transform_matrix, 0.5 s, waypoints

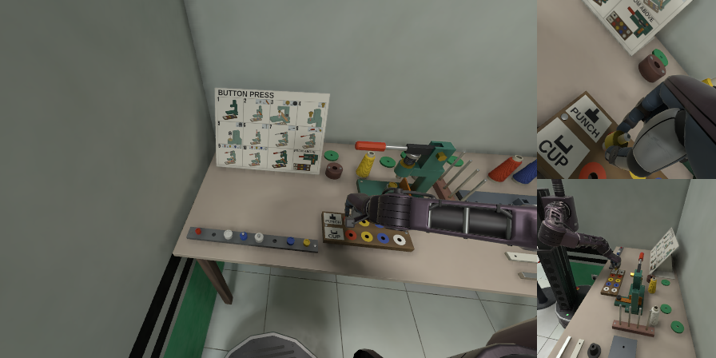R 417 -283 77, 0 1 -100, 100 -9 0, 7, tips 13 24 104, 14 51 105, 5 38 53, -9 35 47, -18 35 43. Base. Camera 128 -14 602, 66 -9 -74, -14 -99 0
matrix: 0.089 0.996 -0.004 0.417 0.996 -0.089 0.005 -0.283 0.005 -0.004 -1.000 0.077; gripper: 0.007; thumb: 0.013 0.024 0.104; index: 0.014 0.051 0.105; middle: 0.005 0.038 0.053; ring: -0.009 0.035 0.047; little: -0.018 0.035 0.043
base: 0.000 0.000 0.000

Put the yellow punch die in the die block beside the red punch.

matrix: 0.248 0.969 -0.006 0.430 0.969 -0.248 0.005 -0.352 0.003 -0.007 -1.000 0.055; gripper: 0.000; thumb: 0.014 0.035 0.101; index: 0.015 0.041 0.102; ring: -0.008 0.035 0.047; little: -0.018 0.034 0.043
